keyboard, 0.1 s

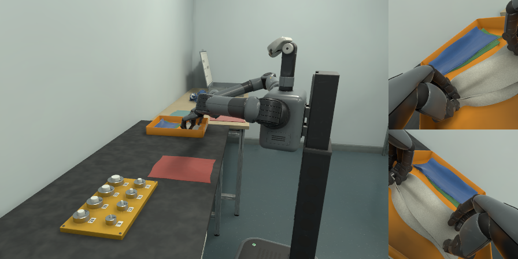R 17 493 1853, -10 99 -6, -99 -10 9, 26, tips 17 26 124, 25 69 125, 6 69 124, -15 69 121. L -28 500 1687, -7 99 10, 97 9 -23, 0, tips 18 -45 121, 25 -58 125, 6 -55 124, -13 -51 121. Base. Camera 523, 0 28 96, 100 -2 0

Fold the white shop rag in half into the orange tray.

R> f3 z10 middle 0 2 0
